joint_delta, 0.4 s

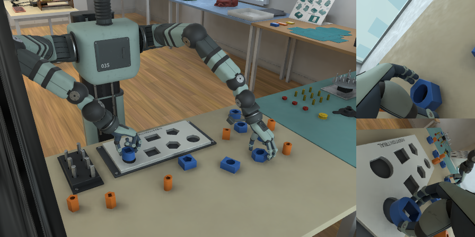R joints 115 36 44 107 17 -17 -106, 467 -90 61, 11 0 -99, 1 100 0, 37, tips 13 14 105, 20 63 105, 4 63 105, -8 36 47. L joints 108 2 -22 67 -13 -5 18, 664 340 27, 0 0 -100, -96 -27 0, 66, tips 13 0 105, 19 -78 105, 5 -79 105, -8 -34 56. Torso joints 715. Base. Camera 1344 -406 698, -75 44 -49, 50 87 1

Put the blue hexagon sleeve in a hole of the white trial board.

R487507511508506505485486t503535488i498480495m500482494r500500500 L500500500500500501500500t500500500i500500500m500500500r501500500
